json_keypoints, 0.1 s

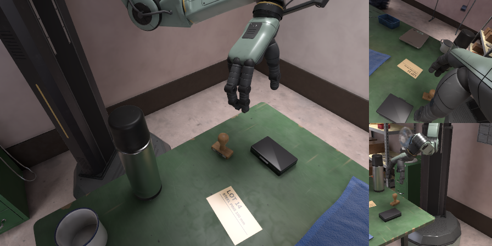R 617 -212 210, 22 -15 -96, -66 -75 -3, 97, tips 20 -2 149, 30 114 150, 8 115 150, -13 48 80. Camera 554 -683 550, -19 70 -69, 98 21 -6
{"arm": {"points": [590.8, -194.3, 326.0, 655.6, -168.2, 212.1, 578.5, -256.7, 208.5], "thumb": [19.8, -2.0, 148.7], "index": [30.2, 114.4, 150.1], "middle": [7.9, 114.7, 149.8], "ring": [-13.0, 48.3, 79.8]}}

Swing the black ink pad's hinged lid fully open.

{"arm": {"points": [629.5, -195.8, 326.3, 690.4, -165.9, 211.3, 611.1, -251.9, 206.5], "thumb": [19.7, -2.0, 148.6], "index": [30.3, 113.9, 150.0], "middle": [8.0, 114.5, 149.8], "ring": [-13.0, 48.3, 79.6]}}
